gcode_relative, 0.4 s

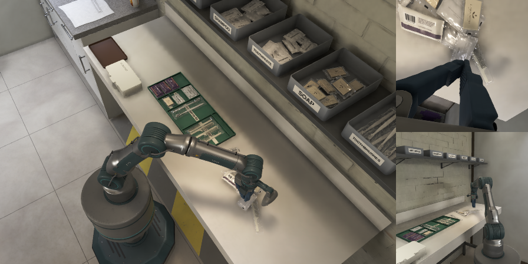R 455 -438 71, 1 -2 -100, 28 -96 3, 0. Base. Camera -61 -843 1422, 32 49 -81, 84 -55 0

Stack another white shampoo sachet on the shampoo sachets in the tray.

G91 G1 X-3.9 Y-10.5 Z-45.1 A-0.4 B-0.1 C0.5 S0.0
